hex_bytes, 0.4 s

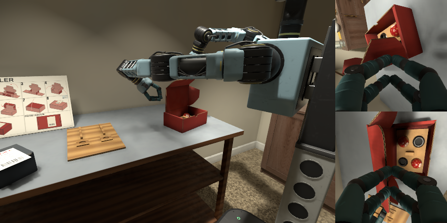R 119 106 967, -23 94 23, 62 33 -71, 0, tips 19 -5 131, 19 7 132, -19 3 131, -19 -6 131. L -43 212 911, 71 67 22, -63 75 -21, 0, tips 18 7 130, 19 -6 130, -19 -8 130, -19 5 130. Base. Camera 385, 1 30 95, 100 -2 0

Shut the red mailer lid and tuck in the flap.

C4D7997E53B96ADCD2FFF8018117F98007D87EA8007CB7E98008337EB7F97F8805800800800FFF800800800800800800800800800800800800800800800
